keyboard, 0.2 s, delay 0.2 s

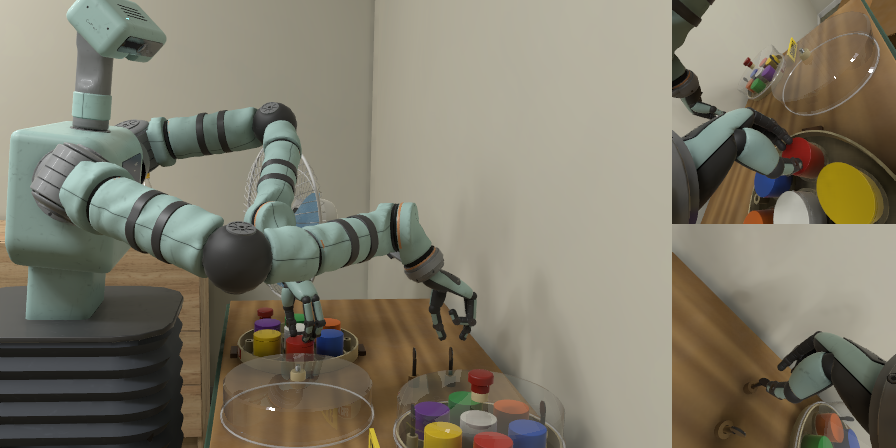R 195 388 1155, 0 100 0, 100 0 8, 11, tips 13 23 104, 13 56 106, 5 36 62. L -53 415 1223, 1 100 0, -69 1 72, 22, tips 13 -22 105, 17 -56 105, 4 -56 105. Base. Camera 1330, 0 18 98, 100 -2 0

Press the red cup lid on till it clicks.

R> d1 f1 L> a1 r8 w1 x1 thumb -1 -1 0
